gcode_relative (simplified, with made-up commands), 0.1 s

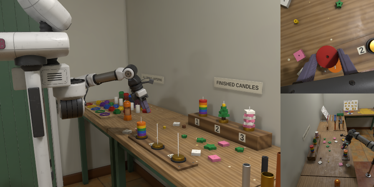R 644 170 164, 37 0 -93, 1 -100 0, 47. Base. Camera 161 -1128 483, 32 93 -17, 94 -33 -3

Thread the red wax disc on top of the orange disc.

G91 G1 X-8.2 Y-2.9 Z-0.9 A0.0 B0.0 C0.0 S40.5
